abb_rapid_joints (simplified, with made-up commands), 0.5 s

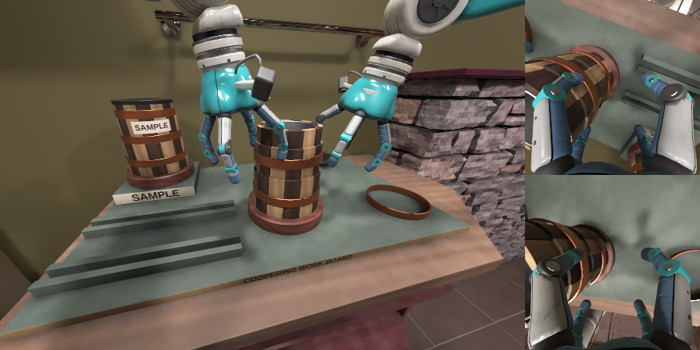R joints 73 89 -76 129 -93 61 25, 399 -314 146, 23 17 -96, -81 -52 -29, 101, tips 0 -57 123, 58 0 123, 0 57 123, -57 0 123. L joints 95 9 -75 73 -89 76 -134, 424 -127 157, 4 -21 -98, -80 58 -15, 102, tips 0 58 123, 58 0 123, 0 -58 123, -58 0 123. Torso joints 451. Base. Head -24 26. Camera 160 -38 256, 82 -37 -43, -41 -91 0
T_ROB_R: MoveAbsJ [73.2,89.4,-76.4,128.7,-93.1,60.8,24.6], v10, fine, tool0;
T_ROB_R: g_MoveTo 101.0;
T_ROB_R: Set_thumb [0.0,-57.4,122.5];
T_ROB_R: Set_index [57.8,0.0,123.3];
T_ROB_R: Set_middle [0.0,57.1,123.0];
T_ROB_R: Set_ring [-57.4,0.0,122.9];
T_ROB_L: MoveAbsJ [94.9,9.1,-74.6,73.1,-88.9,76.2,-133.9], v10, fine, tool0;
T_ROB_L: g_MoveTo 102.3;
T_ROB_L: Set_thumb [0.0,57.7,122.9];
T_ROB_L: Set_index [58.2,0.0,122.7];
T_ROB_L: Set_middle [0.0,-57.9,122.6];
T_ROB_L: Set_ring [-57.6,0.0,123.2];
Set_torso [451.3];
Set_base [0.0,0.0,0.0];
Set_head [-24.4,25.7];

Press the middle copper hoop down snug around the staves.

T_ROB_R: MoveAbsJ [70.3,87.7,-77.7,127.9,-96.9,58.6,25.4], v50, fine, tool0;
T_ROB_R: g_MoveTo 102.2;
T_ROB_R: Set_thumb [0.0,-57.6,122.6];
T_ROB_R: Set_index [57.4,0.0,123.0];
T_ROB_R: Set_middle [0.0,57.6,123.5];
T_ROB_R: Set_ring [-57.1,0.0,123.2];
T_ROB_L: MoveAbsJ [92.9,7.6,-76.4,71.8,-90.5,74.3,-134.5], v50, fine, tool0;
T_ROB_L: g_MoveTo 102.5;
T_ROB_L: Set_thumb [0.0,57.8,122.6];
T_ROB_L: Set_index [56.7,0.0,123.9];
T_ROB_L: Set_middle [0.0,-58.2,123.5];
T_ROB_L: Set_ring [-58.0,0.0,123.9];
Set_base [-0.1,0.0,0.0];
